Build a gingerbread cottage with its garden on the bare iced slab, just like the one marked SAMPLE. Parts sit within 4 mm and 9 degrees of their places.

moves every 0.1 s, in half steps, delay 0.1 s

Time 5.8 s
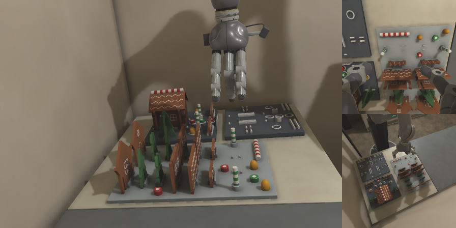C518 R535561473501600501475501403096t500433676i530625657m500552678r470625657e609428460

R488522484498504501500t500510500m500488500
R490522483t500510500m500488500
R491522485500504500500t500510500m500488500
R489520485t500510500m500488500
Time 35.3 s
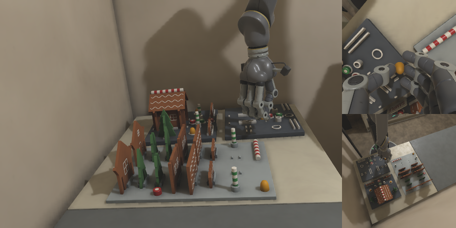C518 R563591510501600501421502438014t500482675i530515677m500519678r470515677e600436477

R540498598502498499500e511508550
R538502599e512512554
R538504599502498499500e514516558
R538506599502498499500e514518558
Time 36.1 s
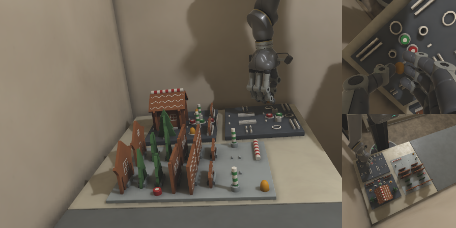C518 R580593554503600502423503436014t500482675i530515677m500519678r470515677e606443503

R526526565e504532547
R514532540e499530536
R505530515e493524523
R501522502e494514510
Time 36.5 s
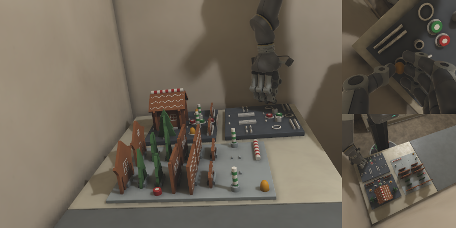C518 R583600564503600502424504435014t500482675i530515677m500519678r470515677e606450511

R499510498500500500500e496506502
Re500502500
R500498500
Ri500499500m500492498r500499500
hold
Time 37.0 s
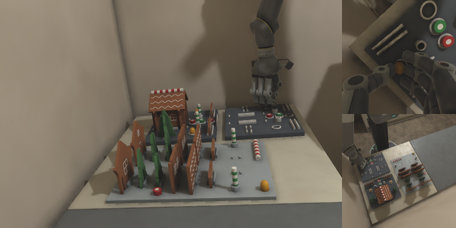C518 R583601564503600502424504435014t500482675i530515677m500519678r470515677e605451512

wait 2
R500500500
hold
R500500500502498499500
hold
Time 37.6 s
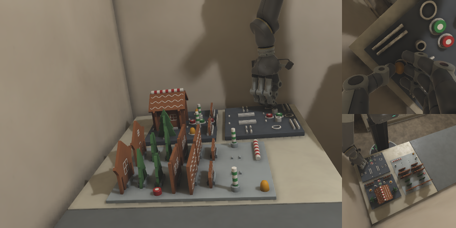C518 R583601564503600503424504435014t500482675i530514677m500519678r470514677e605451512

R497500499502500499500
R497502499503500496500
R495502498504500494500
R494502496506500493500
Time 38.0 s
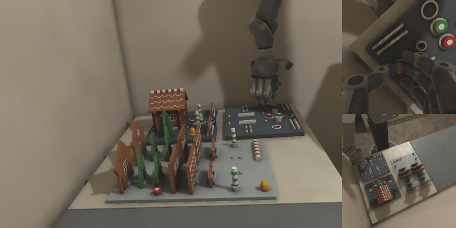C518 R583601564506600505425507435014t500482675i530514677m500519678r470514677e602451510

R496504497506500493500
R499508498505500496500
R498508501
R496506497m500491497
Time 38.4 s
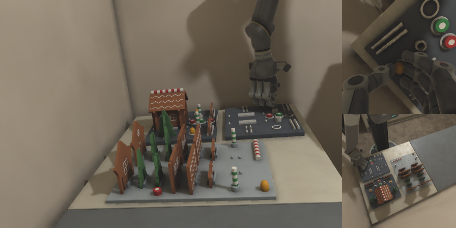C518 R582603564509599508425512435014t500482675i530514677m500519678r470514677e599453507

R496502497
R499504498495498504500
R503502501491500509500
R506502504490500511500
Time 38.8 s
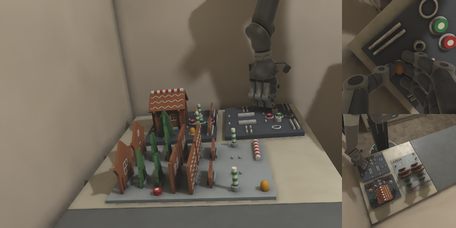C518 R582604564507600506425509434014t500481675i530514677m500519678r470514677e600453508

R504502505491500513500
hold
R501500502497500504500
hold
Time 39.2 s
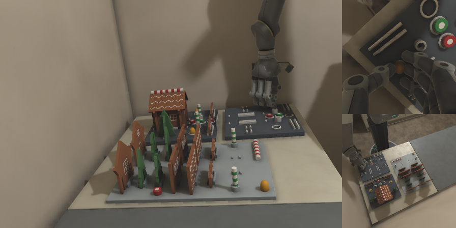C518 R582604564500600500424500434014t500481675i530514677m500519678r470514677e607452515

hold
R502500499t500504499m500494498
Rt500501500m500498499
Rt500499500i500501500m500501500r500501500
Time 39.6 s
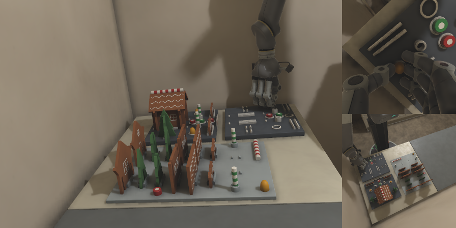C518 R582604564500600500424500434014t500481675i530514677m500519678r470514677e607452515

Rt500498500i500503500m500502500r500503500
Rt500496500i500504500m500503500r500504500
Rt500496500i500504500m500503500r500504500
Rt500497500i500505500r500505500
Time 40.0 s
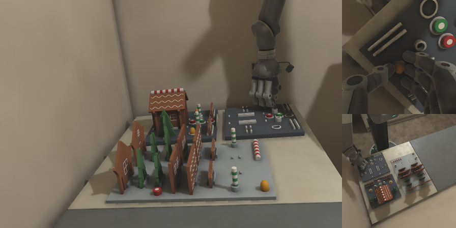C518 R583604564500600500424500434019t500479676i530516677m500521678r470516677e608452516

Rt500498500i500504501m500501500r500504501
Ri500504501r500504501
Rt500499500
R500496500t500499500
R500484500
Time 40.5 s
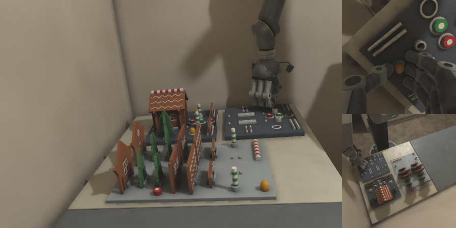C518 R583604564500600500424500434023t500476676i530521678m500523679r470521678e607452515

R498472496
R492458477i500501500r500501500
R481448456
R468458429498500501500
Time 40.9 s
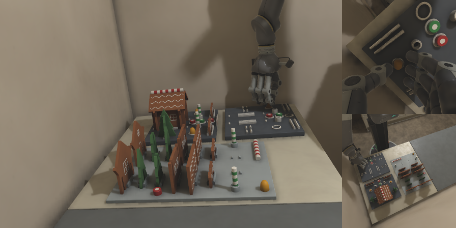C518 R581596561499600500425499434024t500476676i530522678m500523679r470522678e609445509

R460474411e486468442
R457482403496500502500e483472441
R457482401
R458482402496500502500
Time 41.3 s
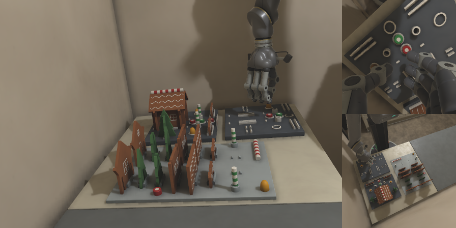C518 R574591544498600499425498434024t500476676i530523678m500523679r470523678e607440499

R457482401497500504500
R457484401
R456486402496500502500
R456486402496500502500
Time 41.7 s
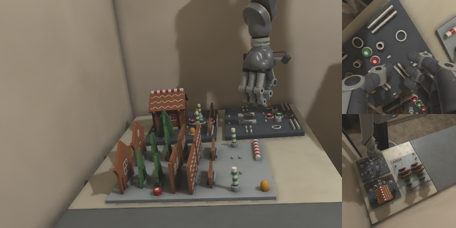C518 R564587519496600497425495435024t500476676i530523678m500523679r470523678e606434484

R457488401497500504500
R457488401
R457488401496500502500
R455490400496500502500
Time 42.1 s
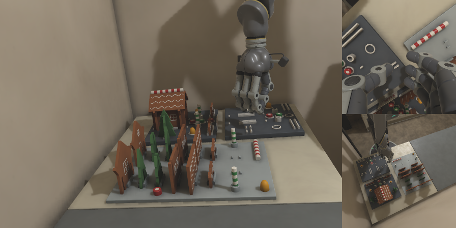C518 R554584496495600496424493435024t500476676i530523678m500523679r470523678e605431472

R456492402497500504500e489498448
R457496401497498504500
R457496399497498504500
R455498400497500504500
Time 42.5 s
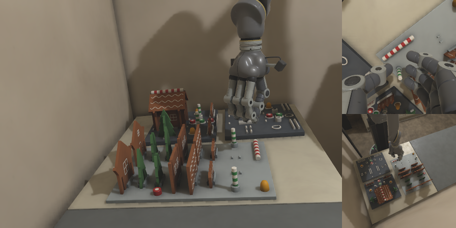C518 R546582477493600494425491435024t500476676i530523678m500523679r470523678e603431464

R456498402
R457500401496500502500
R457502399497500504500
R457502401497500504500
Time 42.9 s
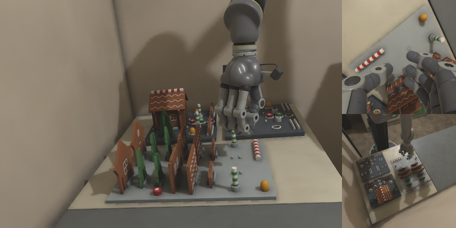C518 R536582454491599493425489435024t500476676i530523678m500523679r470523678e600433453

R458502402497500504500
R463510413497500504500
R470518432
R483526464e481522478
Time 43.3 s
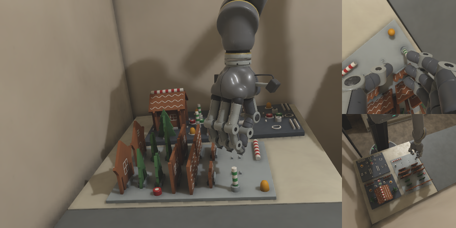C518 R527584431489599491425486435024t500476676i530523678m500523679r470523678e595439440

R495528489e483518492
R500518500e490508502
Re497502504
R501498502498500501500
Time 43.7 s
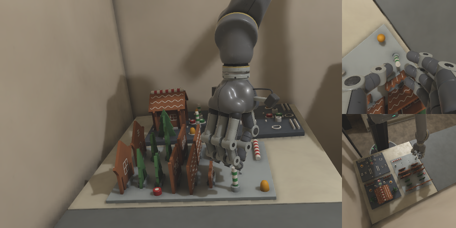C518 R525589428489599491425486435024t500476676i530523678m500523679r470523678e593441439

hold
hold
R498512501m500499499
R496526502t500503499i500499500m500497499r500499500
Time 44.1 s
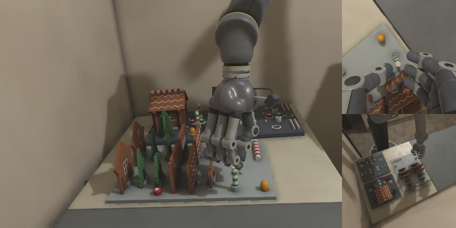C518 R525588428489599490425485435024t500476676i530523678m500523679r470523678e593441440

R496534502t500501500i500498500m500498500r500498500
R501534502t500502500i500499500m500499500r500499500
R501524502t500505498i500498499m500498499r500498499
R502516499t500500501i500499500m500501500r500499500
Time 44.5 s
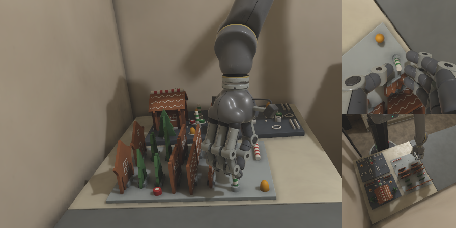C518 R525595428489599490425485435021t500477675i530521678m500521678r470521678e588445440

R500508500m500501500
Rt500498501i500500501m500501501r500500501
hold
hold
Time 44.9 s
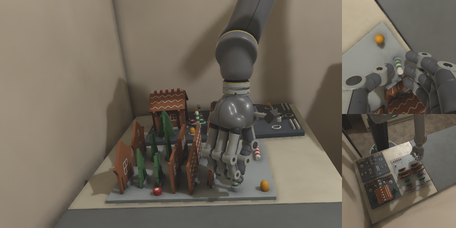C518 R525597428489599490425485435021t500477676i530521678m500521678r470521678e587447440

Rt500505500i500495500m500495500r500495500
Ri500494500m500494500r500494500
Rt500505500
Rt500505500i500494500m500494500r500494500
Rt500505500i500494500m500494500r500494500
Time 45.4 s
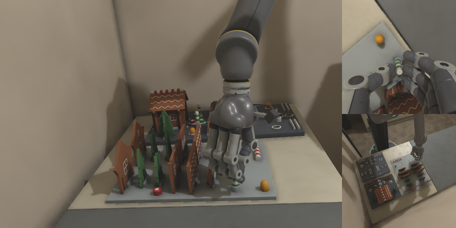C518 R525597428489599490425485435010t500482676i530515678m500516678r470515678e587447440

Rt500501500i500494500m500499500r500494500
Rt500499500i500494500r500494500
Rt500503498i500499499m500496498r500499499
Rt500506498i500499499m500494498r500499499
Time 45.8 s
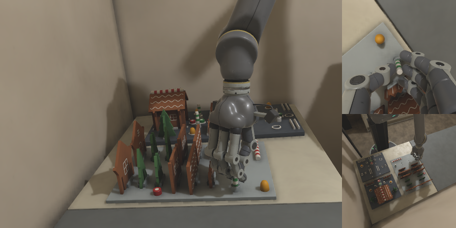C518 R525597428489599490425485435010t500482676i530509678m500515679r470509678e587446440

Rt500509497i500499498m500493498r500499498
R500492500t500509497
R500476500
R504466509500502500500t500506498m500492497
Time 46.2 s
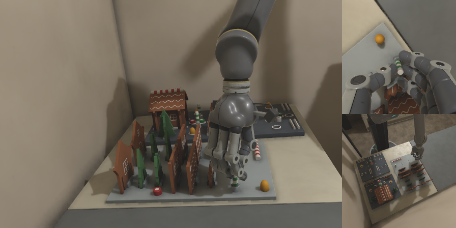C518 R525595428489599490425485435007t500485675i530508676m500516679r470508676e589445440

R515464526500506500500m500491497
R527468552500510500500
R539476579500512500500
R547482595499514498500e529470542
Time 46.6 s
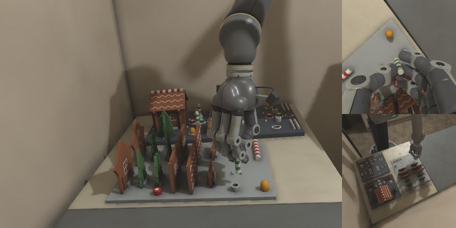C518 R529589436488599491422485440007t500485676i530508676m500516679r470508676e593440443

R549484599501516497500e529472542
R548484597502516499500e528474546
R550486596500516500500e528476546
R551488598499516498500e528480546
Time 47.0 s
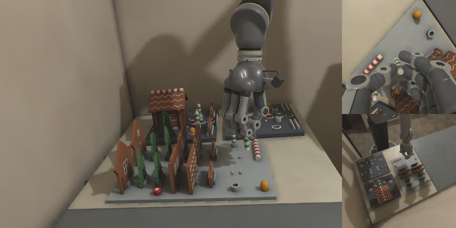C518 R541585461487599493414485451007t500485676i530508676m500516679r470508676e601432457

R549488599501516497500
R549490599502516499500
R551492598502516499500
R551492598500516500500
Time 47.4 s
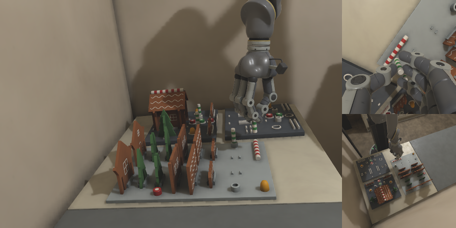C518 R551583480487599494409485460007t500485676i530508676m500516679r470508676e606429465

R549494599500516500500
R549496599502516499500
R550498596502516499500
R551502598500516500500
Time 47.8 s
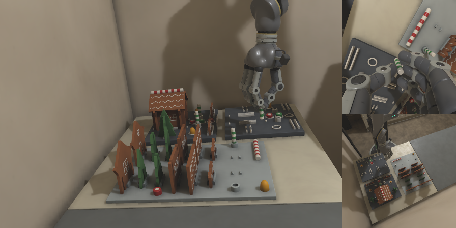C518 R563581505486599496405485474007t500485676i530508676m500516679r470508676e613428478

R550504600500516500500
R549506599502516499500
R550506596502516499500
R550506596500516500500e507514543
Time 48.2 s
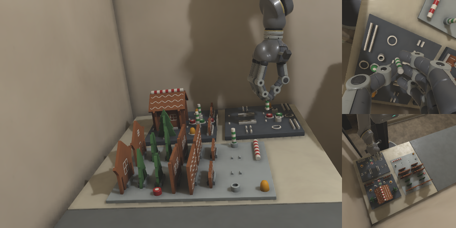C518 R573583527485599498402485485007t500486675i530508676m500516679r470508676e616430489

R549508599500516500500
R545514590502514499500
R537524569502512499500
R522530543500508500500
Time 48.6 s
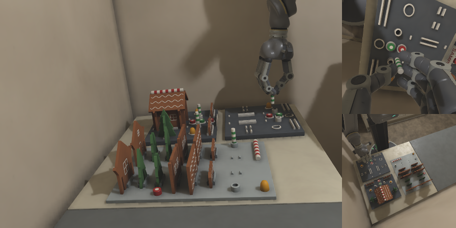C518 R583586547485599499401485496007t500486675i530508676m500516679r470508676e617434500

R509532518
R502524504
R499510498m500490496
hold
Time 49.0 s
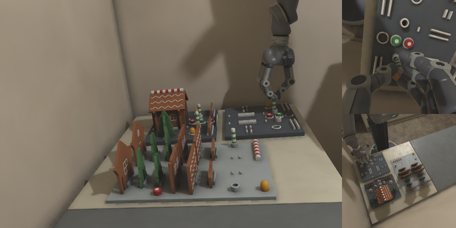C518 R584591549485599499401485497007t500486675i530508676m500516679r470508676e616437504

hold
hold
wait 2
R502502499
R503506501501500497500
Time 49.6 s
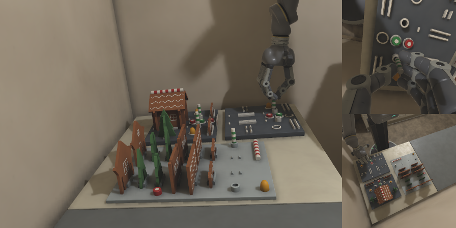C518 R584591549485599499401485497007t500485675i530508676m500516679r470508676e616437504

R501508502
R500510500
R502510499
R502510499
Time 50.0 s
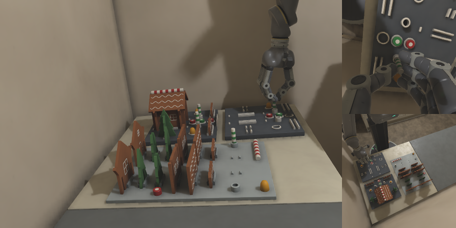C518 R584593549486599500401486497007t500485675i530508676m500516679r470508676e615438505

R500510500
R498512501
R498510501
R500506500
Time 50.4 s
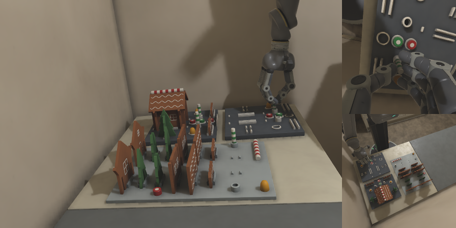C518 R584596549486599500401486497007t500485675i530508676m500516679r470508676e614440507

hold
R501502497
hold
Rt500504498
